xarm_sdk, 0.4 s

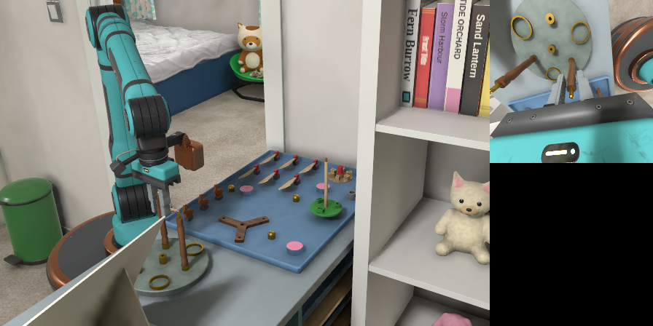R 523 -365 904, 0 0 -100, -99 16 0, 23. Camera 1266 -1148 1494, -49 76 -42, 85 52 -6
arm.set_servo_cartesian([522.6, -364.9, 904.5, -179.8, 0.0, -99.3])
arm.set_gripper_position(176)

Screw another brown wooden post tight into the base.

arm.set_servo_cartesian([521.8, -364.8, 905.1, -180.0, 0.1, -99.2])
arm.set_gripper_position(0)
